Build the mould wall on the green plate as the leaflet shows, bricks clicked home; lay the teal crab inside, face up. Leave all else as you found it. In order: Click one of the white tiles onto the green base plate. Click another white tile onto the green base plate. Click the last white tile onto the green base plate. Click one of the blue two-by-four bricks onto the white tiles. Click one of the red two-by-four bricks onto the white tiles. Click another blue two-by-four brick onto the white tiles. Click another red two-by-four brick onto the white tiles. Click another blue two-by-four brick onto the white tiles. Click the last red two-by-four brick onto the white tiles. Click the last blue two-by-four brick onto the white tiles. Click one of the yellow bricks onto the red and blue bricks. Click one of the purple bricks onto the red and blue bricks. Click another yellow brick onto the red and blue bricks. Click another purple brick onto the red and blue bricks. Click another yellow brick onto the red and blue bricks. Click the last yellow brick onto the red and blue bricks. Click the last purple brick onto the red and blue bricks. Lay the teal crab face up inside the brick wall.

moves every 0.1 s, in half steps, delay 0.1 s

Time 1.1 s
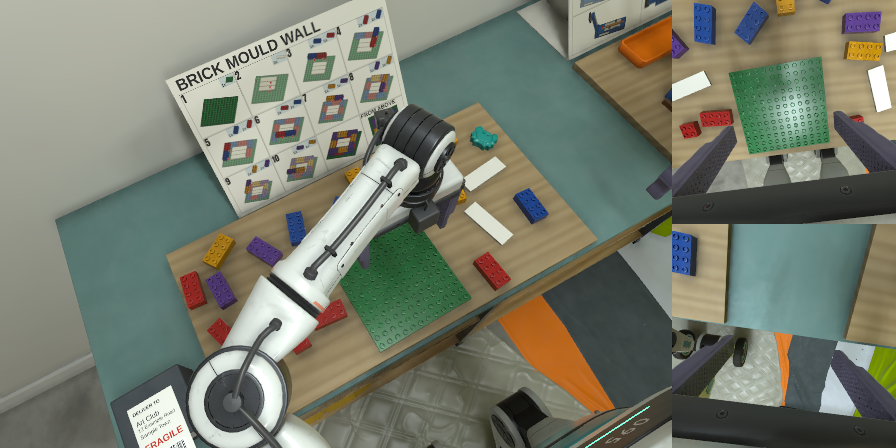C564 R635676354500600500588500547128e689627305 L514669324500600500588500547128e470611263

hold
B505500504
B519500515
B534501527
R494502505 B542501533
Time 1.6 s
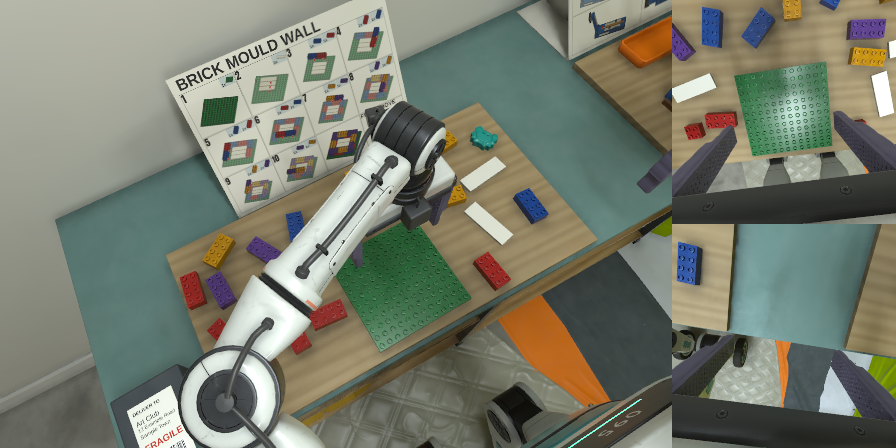C564 R629675359499600501587500549128e686627310 L509668326500600500587500549128e468611264

B539501531
L501498497 B527501521
B510500509
R505498497
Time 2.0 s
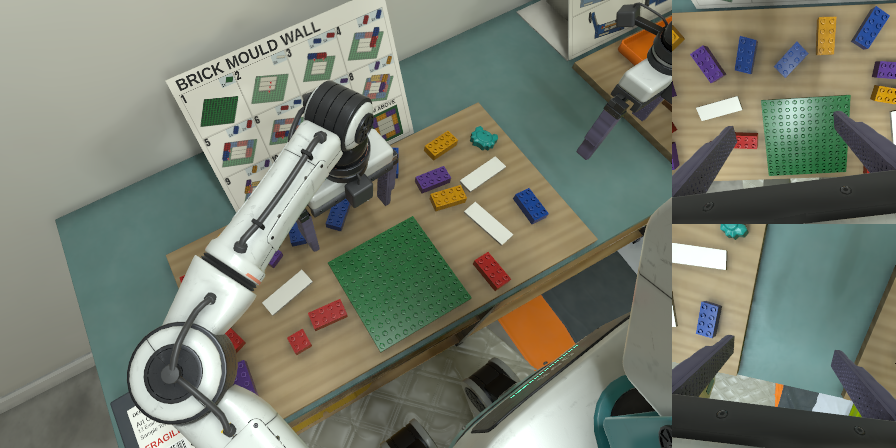C564 R610676376500600500583500556128e670627333 L493669334500600500583500556128e457611268

hold
hold
hold
hold
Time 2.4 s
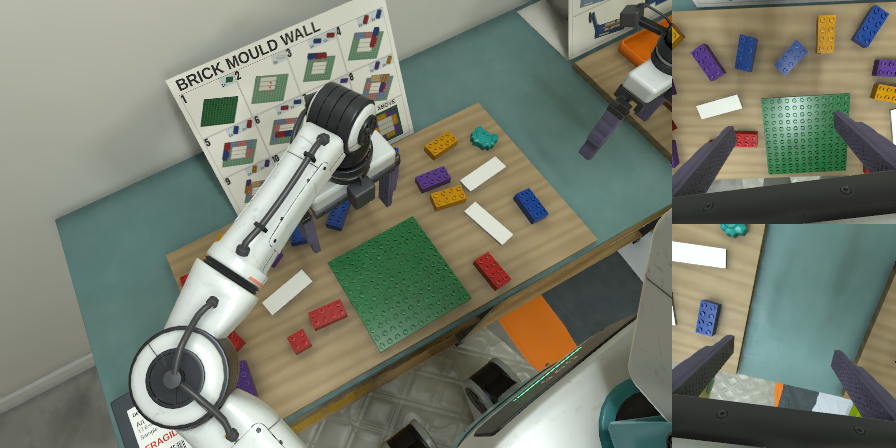C564 R611676375500600500583500556128e670627333 L494669333500600500583500556128e457611268

hold
R479502490500498500460
R457504477500498500460
R433508465500496500460
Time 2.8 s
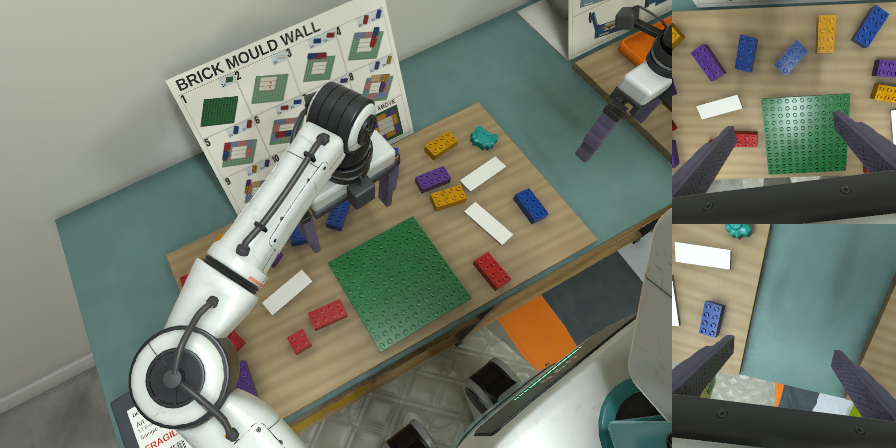C564 R608676374500600500583500556128e670627334 L494669333500600500583500556128e457611268

R417512457500496500500
R410514451500494500500
R409516449498494501460
R410522451498494501460
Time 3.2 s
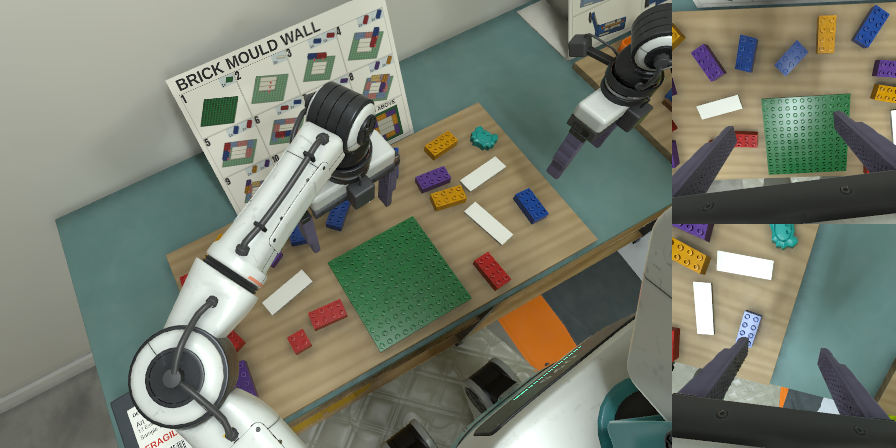C564 R591679364501600501581499559081e662626341 L494669333500600500583500556128e457611268

R411526453499496503472e434494542
R411532453499496503500
R415536456499494503500
R424548460500494500500
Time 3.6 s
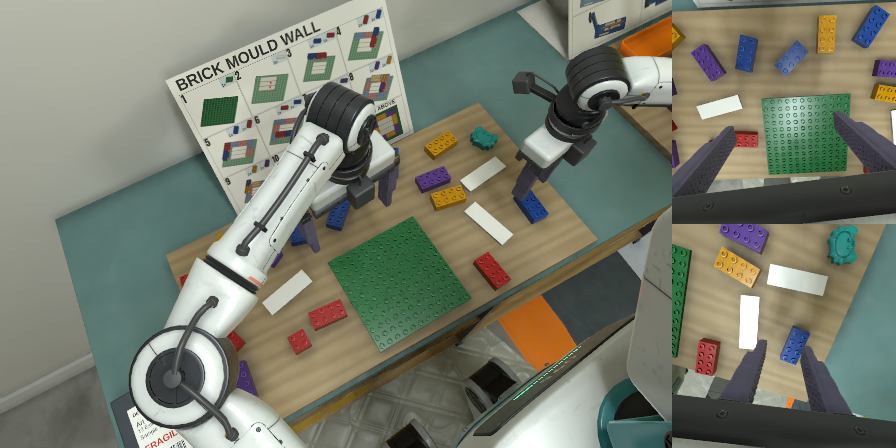C564 R571685354500600500578500562045e648626351 L494669333500600500583500556128e457611268

R435556465500496500500
R460554478499496503500
R481544489
R494526496
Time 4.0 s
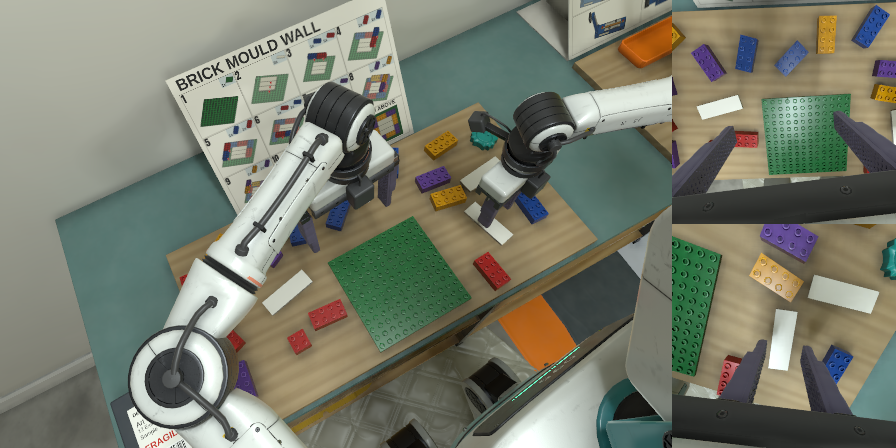C564 R560696348501600500576500565045e634630357 L494669333500600500583500556128e457611268

hold
hold
hold
R501518502
R501534502
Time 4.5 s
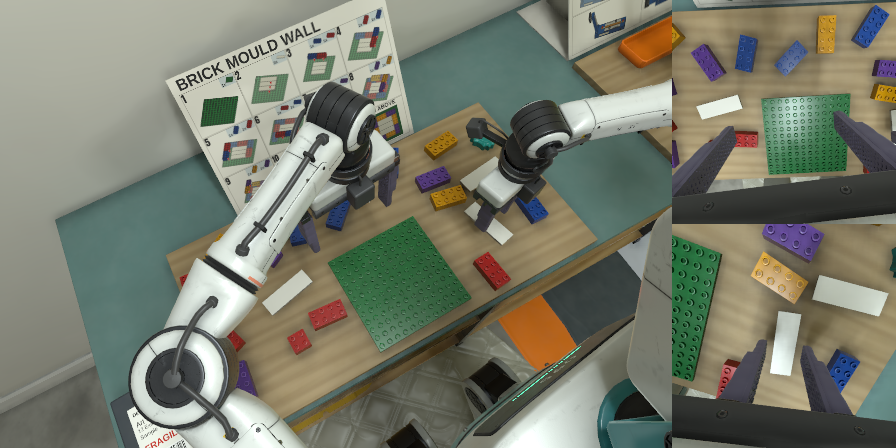C564 R559698347500600500576500565045e634631357 L494669333500600500583500556128e457611268

R501534502
R501524502
R500512500
hold
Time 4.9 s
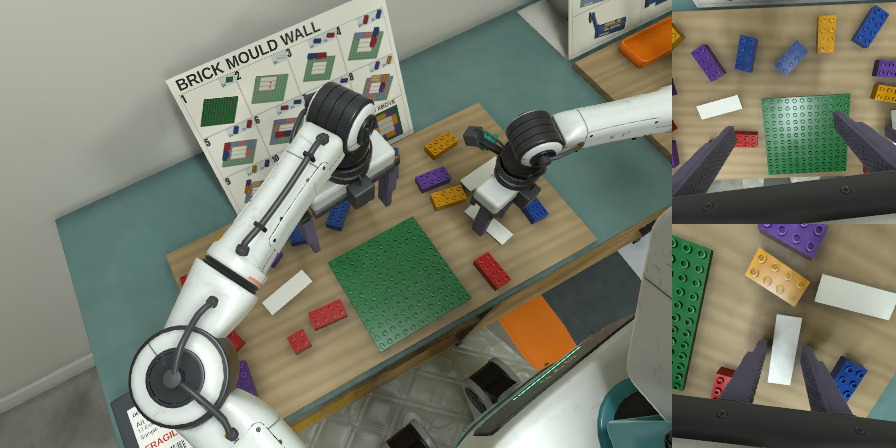C564 R559705348500600500576500565045e634634357 L494669333500600500583500556128e457611268

R500500500
R500500500500500500460
R500500500500500500460
R500500500500500500460
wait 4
R500500500500500500463
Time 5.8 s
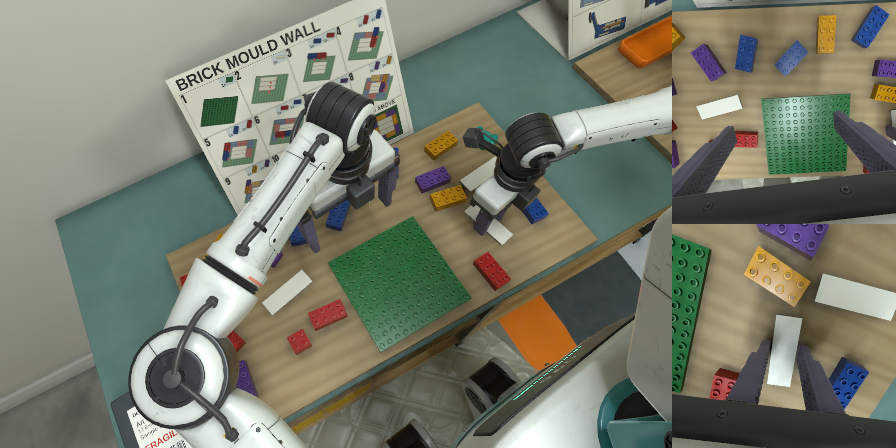C564 R559705348500600500576500565031e634634357 L494669333500600500583500556128e457611268

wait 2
R500496500
R500476500e498482501
R502458499
R504458496
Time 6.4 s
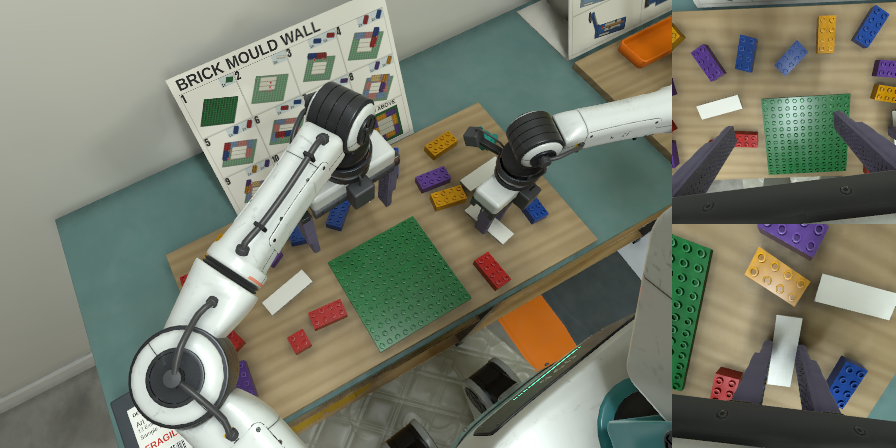C564 R559703348500600500576500565031e634633357 L494669333500600500583500556128e457611268

R508474494
R505506497
R502532499
R500538500
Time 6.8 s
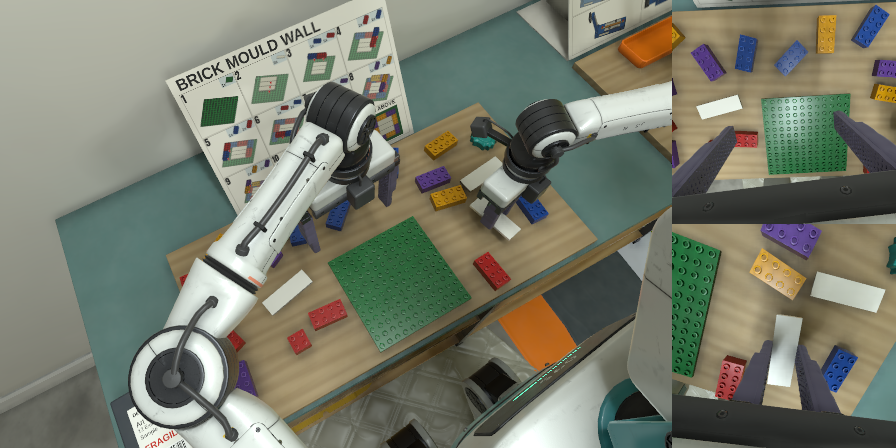C564 R560698347500600500576500565031e635630356 L494669333500600500583500556128e457611268

R500528500
R500520500
R500514500
hold
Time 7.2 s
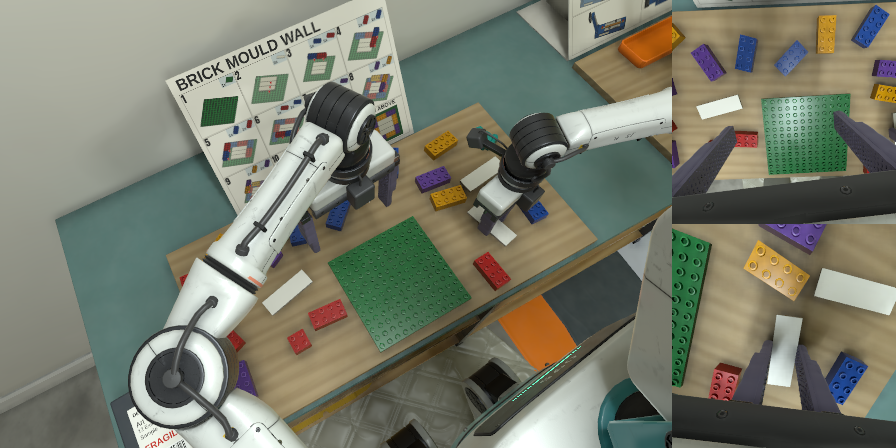C564 R561705347500600500576500565031e635633356 L494669333500600500583500556128e457611268

hold
hold
R500502500500500500515
hold
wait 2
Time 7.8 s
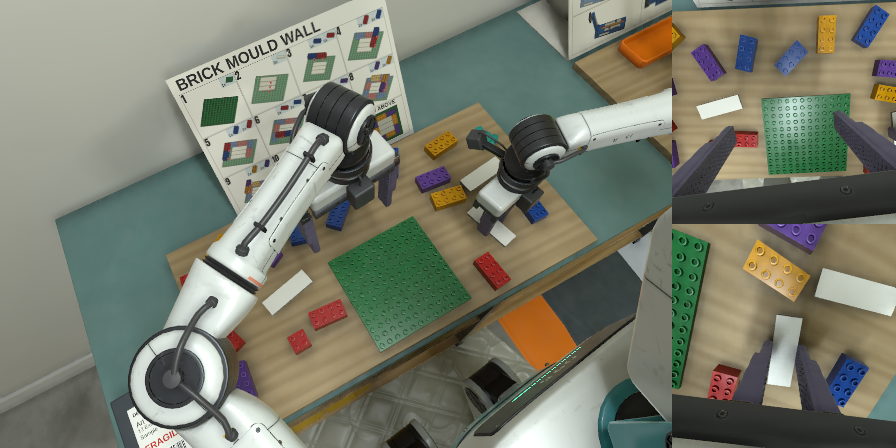C564 R561705347500600500576500565042e635633356 L494669333500600500583500556128e457611268

R499496498
R499476498
R498458501500502500500
R501462506502516499500
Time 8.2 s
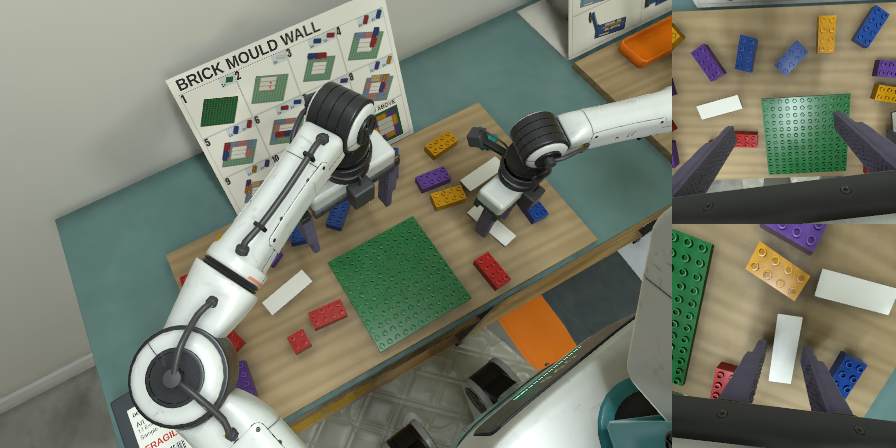C564 R560702347500600500576500565046e635633356 L494669333500600500583500556128e457611268

R501474511500530500500
R501484515500536500500
R501488520500536500500
R500490522500536500500
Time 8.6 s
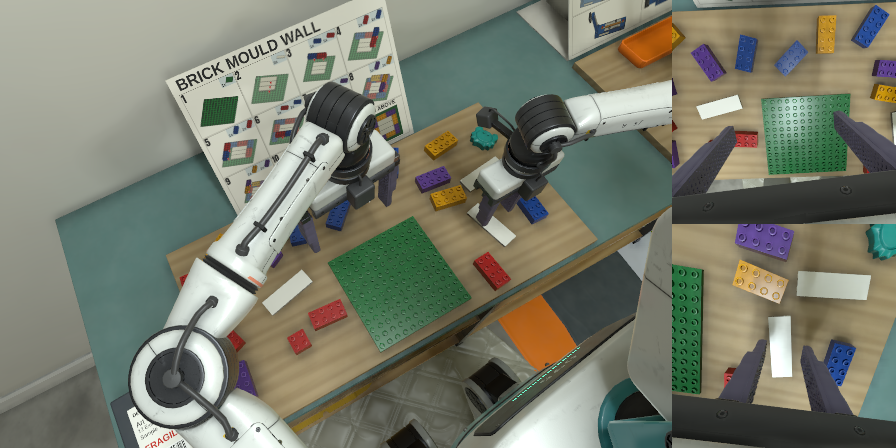C564 R561697349500600500589500547046e635631356 L494669333500600500583500556128e457611268

R498492523500536500500
R498494523500536500500
R500496522500536500500
R501496524500536500500e503492501
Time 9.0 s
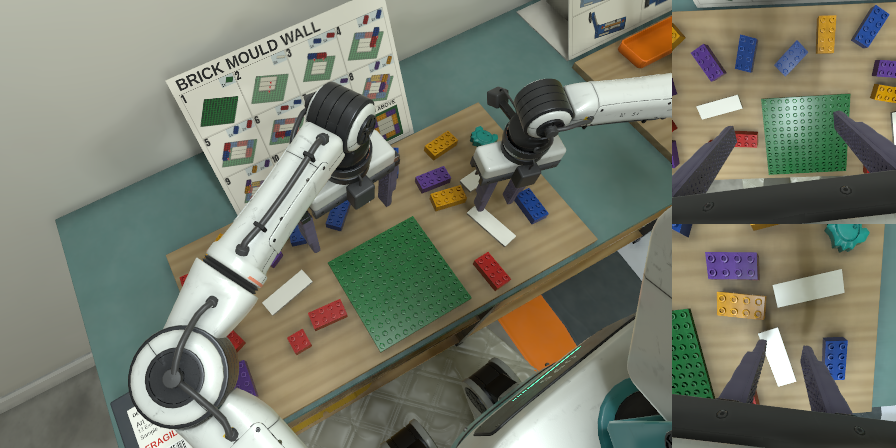C564 R560695355500600500598500521046e635630356 L494669333500600500583500556128e457611268

R501496524500536500500
R501498524500536500500
R500500522500536500500
R500500522502536499500
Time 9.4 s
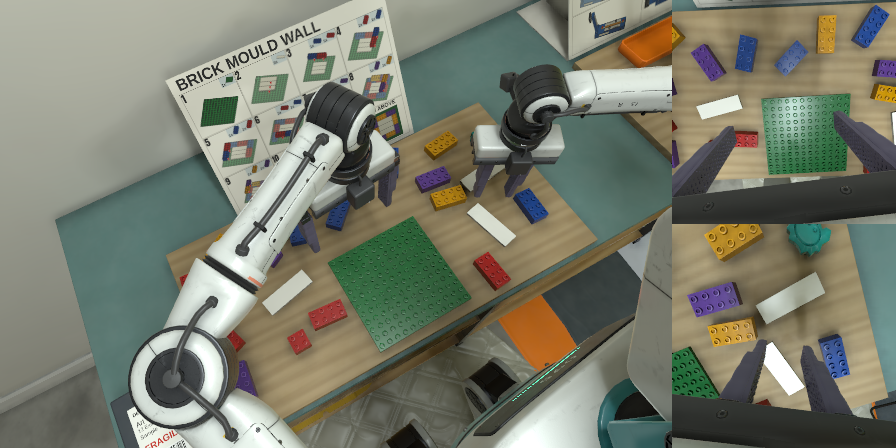C564 R561695360500600500600500493046e636629356 L494669333500600500583500556128e457611268

R499498525502536499500
R499500525500536500500
R499502525500536500500
R500502522500536500500
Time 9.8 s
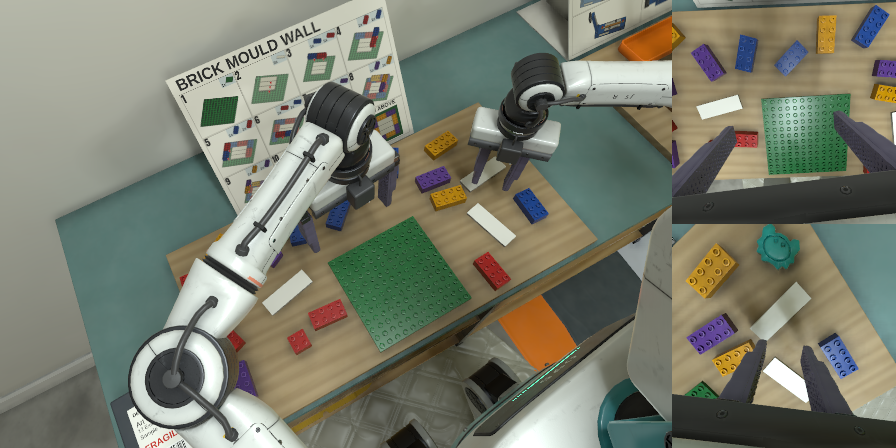C564 R561695365500600500594500466046e635629357 L494669333500600500583500556128e457611268

R500502522500536500500
R501504524500536500500
R499504525500536500500
R498506523501536502500
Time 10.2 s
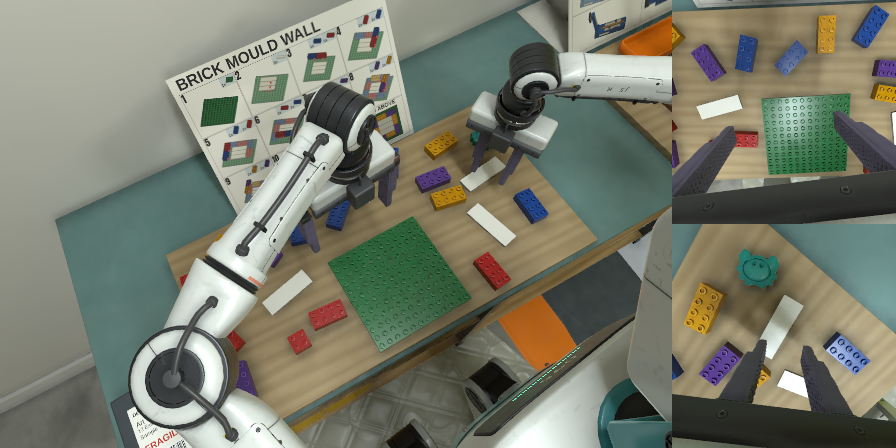C564 R561695370501600499581499442046e634630357 L494669333500600500583500556128e457611268

R499508521503536501500
R503512519502536499500
R501516515500534500500e498498501
R500512509500520500500
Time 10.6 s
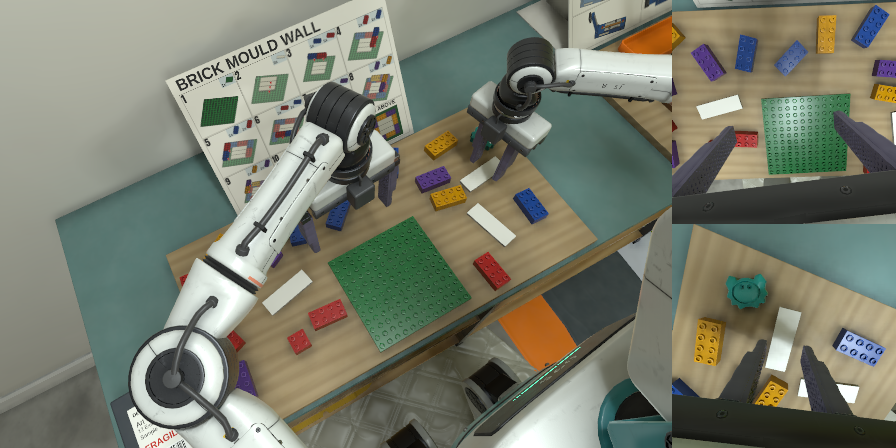C564 R561697375500600500562500422046e633631357 L494669333500600500583500556128e457611268

R499502503
R500500500500502500500
hold
R500500500
